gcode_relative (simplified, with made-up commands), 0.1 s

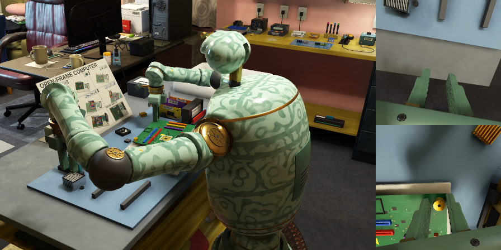R 559 -228 869, 1 1 -100, 35 -94 0, 25. L 437 417 1001, -1 0 -100, -100 6 0, 26. Base. Camera -293 1086 1595, 42 -80 -44, -88 -47 2

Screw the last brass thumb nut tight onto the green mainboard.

T1 G91 G1 X-0.3 Y-0.7 Z0.2 A-0.1 B-0.2 C1.4 S25.1
